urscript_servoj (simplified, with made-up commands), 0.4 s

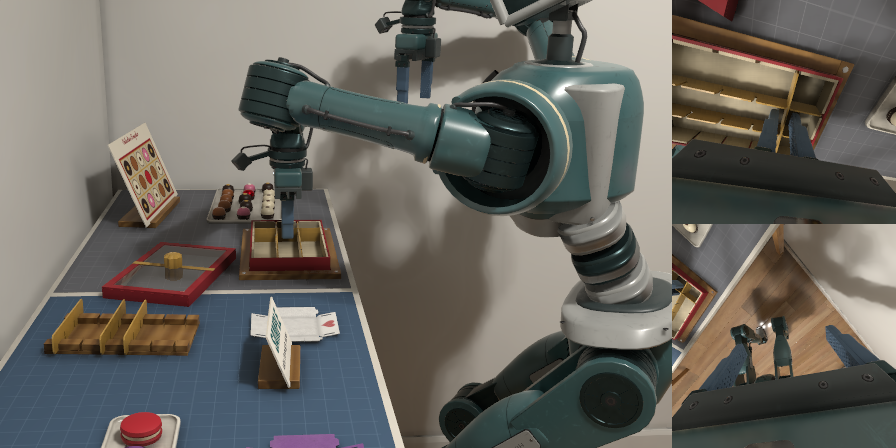R joints 141 53 -111 114 -55 98 -122, 352 -222 249, 0 0 -100, 0 -100 0, 110. L joints 103 21 -110 91 -78 75 -81, 474 63 27, 0 0 -100, 54 -84 0, 16. Torso joints 258. Base. Camera -235 1248 467, 44 -85 -30, -89 -46 2
right: servoj([2.4619, 0.9237, -1.9319, 1.9948, -0.9518, 1.7052, -2.1258])
right: rq_move(0)
left: servoj([1.7957, 0.3590, -1.9270, 1.5844, -1.3536, 1.3018, -1.4166])
left: rq_move(218)
set_torso([0.258])
set_base([0.000, 0.000, 0.0000])

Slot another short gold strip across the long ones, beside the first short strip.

right: servoj([2.4618, 0.9225, -1.9318, 1.9945, -0.9516, 1.7050, -2.1253])
left: servoj([1.8698, 0.4981, -1.9135, 1.6671, -1.3207, 1.3594, -1.3429])
set_base([0.000, 0.000, 0.0001])
